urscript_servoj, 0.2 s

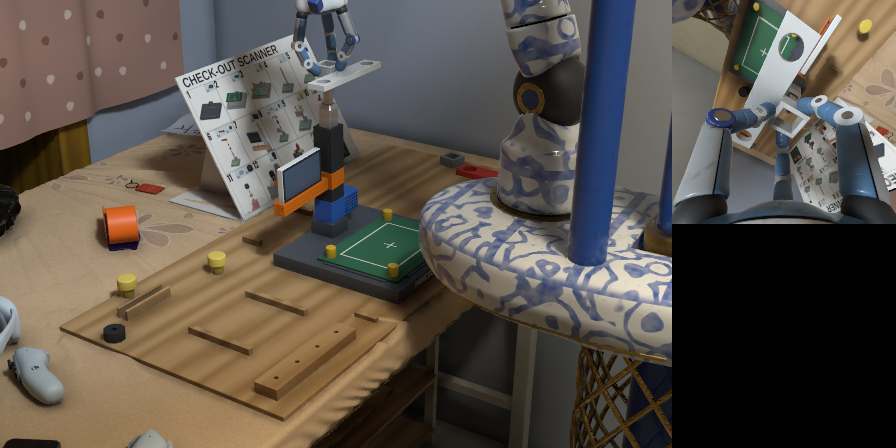R joints 15 19 9 94 -4 76 -3, 476 -63 345, -15 0 -99, 99 -4 -15, 32, tips 0 -19 144, 24 12 146, -24 12 146. Torso joints 571. Base. Camera -429 1369 829, 48 -77 -42, -85 -53 -1
servoj([0.2566, 0.3386, 0.1492, 1.6356, -0.0655, 1.3178, -0.0488])
rq_move(197)
set_thumb([0.000, -0.019, 0.144])
set_index([0.024, 0.012, 0.146])
set_middle([-0.024, 0.012, 0.146])
set_torso([0.571])
set_base([0.000, 0.000, 0.0000])

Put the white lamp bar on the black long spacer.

servoj([0.2615, 0.3598, 0.1467, 1.6781, -0.0612, 1.2559, -0.0555])
rq_move(223)
set_thumb([0.000, -0.010, 0.140])
set_index([0.002, 0.004, 0.136])
set_middle([-0.001, 0.005, 0.136])
set_base([0.000, 0.000, 0.0001])
